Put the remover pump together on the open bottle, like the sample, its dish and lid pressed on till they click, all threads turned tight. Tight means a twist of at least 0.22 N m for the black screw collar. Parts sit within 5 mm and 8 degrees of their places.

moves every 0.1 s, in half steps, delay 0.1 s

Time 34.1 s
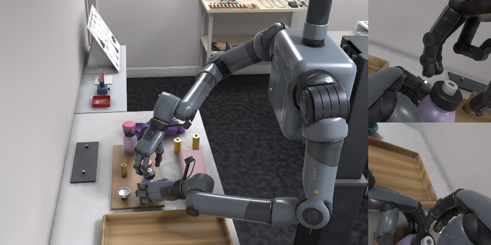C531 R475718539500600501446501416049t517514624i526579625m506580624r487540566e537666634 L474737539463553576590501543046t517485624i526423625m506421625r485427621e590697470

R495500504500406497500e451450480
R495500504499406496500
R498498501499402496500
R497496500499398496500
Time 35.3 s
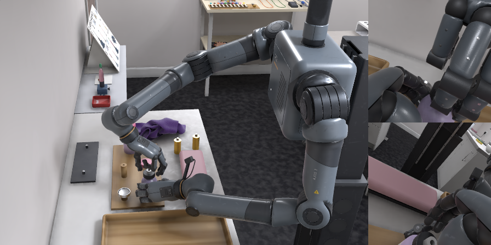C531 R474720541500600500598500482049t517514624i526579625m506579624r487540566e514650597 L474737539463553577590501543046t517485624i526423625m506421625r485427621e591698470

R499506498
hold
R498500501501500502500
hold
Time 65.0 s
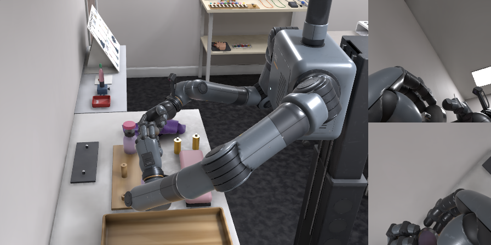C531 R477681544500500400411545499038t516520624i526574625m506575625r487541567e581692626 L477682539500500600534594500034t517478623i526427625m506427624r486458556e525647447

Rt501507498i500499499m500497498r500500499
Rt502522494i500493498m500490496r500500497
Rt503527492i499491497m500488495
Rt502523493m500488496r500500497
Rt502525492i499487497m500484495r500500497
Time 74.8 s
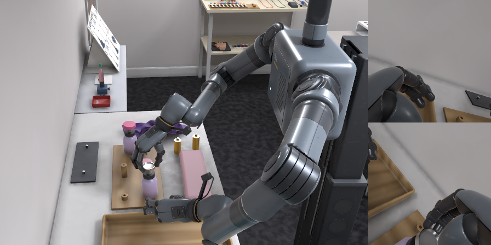C531 R474715539500600500410500456037t516520623i526572624m506575625r486543556e541674629 L485716497469550581594500535056t517490624i527418625m506417624r487460567e553630418

R498478504t500491500i501509500m500508500r500498504
R497462510500502500500t501488500i501511500m500510499r500499505
R491464540500508500500t501491500m500506499r500499505
R483478575500516500500r500499505
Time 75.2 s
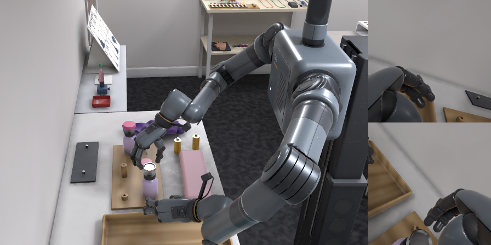C531 R474712540500600500410500457047t516516623i526578624m506580625r487542558e540673630 L485716497469550581594500535056t517490624i527418625m506417624r487460567e553630418

R479500599500520500500i500501500r500499505e532482554
R478522607500520500500r500499504e541482555
R478546601500518500500r500499503e544490546
R479562596500514500500
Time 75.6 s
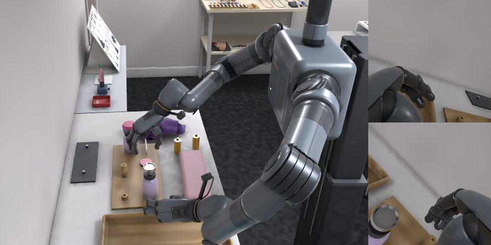C531 R470710560500600500405500469059t517509623i527584624m506585624r487541565e547670640 L485716497469550581594500535056t517490624i527418625m506417624r487460567e553630418

R481568586500512500500
R484564579501510502500
R489550560501508502500
R491534540500506500500
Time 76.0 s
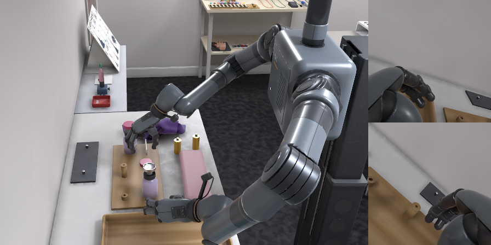C531 R465724579500600500402500479059t517509623i527584624m506585624r487540567e556669646 L485716497469550581594500535056t517490624i527418625m506417624r487460567e553630418

R495518519
hold
hold
hold
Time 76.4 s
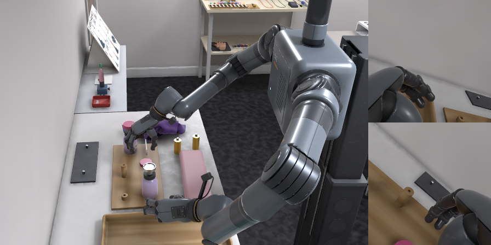C531 R464729585500600499402500481059t517509623i527584624m506585624r487540567e558669647 L485716497469550581594500535056t517490624i527418625m506417624r487460567e553630418

hold
hold
R509518495
R517536492
R517548492
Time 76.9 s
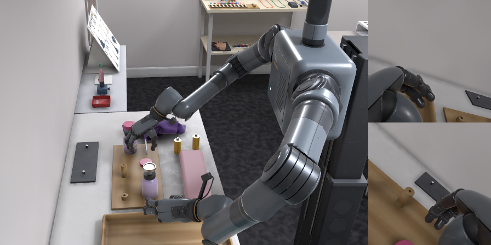C531 R465730584500600499402500481059t517509623i527584624m506585624r487540567e558670647 L485716497469550581594500535056t517490624i527418625m506417624r487460567e553630418

R513550494
R509546495
R502532499
R500516500
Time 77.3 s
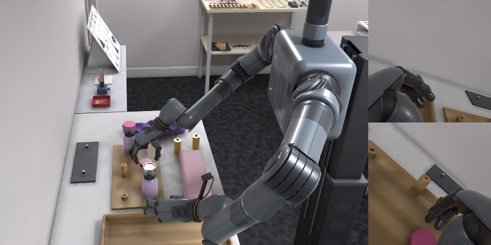C531 R468741583500600500402500481059t517509623i527584624m506585624r487540567e561675644 L485716497469550581594500535056t517490624i527418625m506417624r487460567e553630418

hold
hold
R500500500
Rt500504500i500497500m500498500
Rt500510500i499491500m500492500
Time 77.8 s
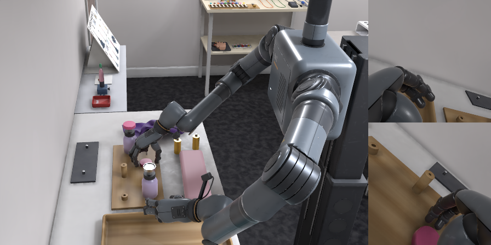C531 R468743583500600500402500481059t517509623i527584624m506585624r487540567e561676643 L485716497469550581594500535056t517490624i527418625m506417624r487460567e553630418

Rt500513500i499488500m500488500
Rt500512500i499488500m500488500
Rt500499500i500501500m500499500
Rt501513498i500497499m500496498r500500499
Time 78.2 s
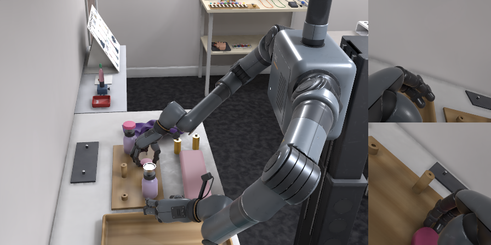C531 R468743583500600500402500481042t516517624i526574625m506576625r487540567e561676643 L485716497469550581594500535056t517490624i527418625m506417624r487460567e553630418

Rt503528493i499490497m500490496r500500497
Rt504538488i499482496m500484495
R500496500t503535489m500483495r500500497
R500476500t503536488i498480495m500480494r500500497e493486511
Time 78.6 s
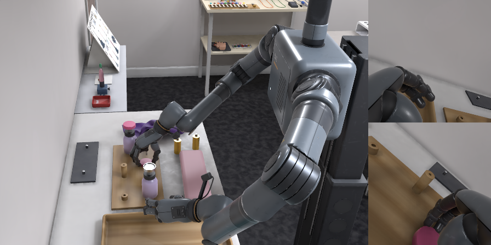C531 R468743583500600500402500481039t517520623i526575624m506577624r487540564e561676643 L485716497469550581594500535056t517490624i527418625m506417624r487460567e553630418

R500448503r500500497
R500418503t504530491i499484496m500483495r500500497
R499396498t503526493i499487497m500485496r500500497
R501388492t504530491i499485497m500484496
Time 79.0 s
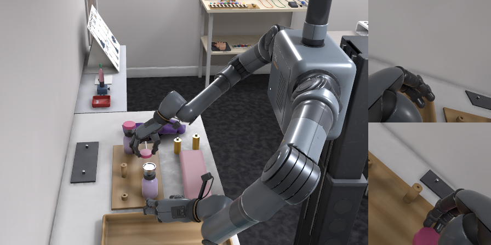C531 R467729583500600499402499481039t516520623i526574624m506577624r487540560e560671647 L485716497469550581594500535056t517490624i527418625m506417624r487460567e553630418

R502392480t504534489i499483496m500482495r500501497
R502418455499492496500t505537487i499481496m500480494e462478497
R503448426499484493500e449490477
R505476399498478491500t504534489i499483496m500482495r500501499e441506458
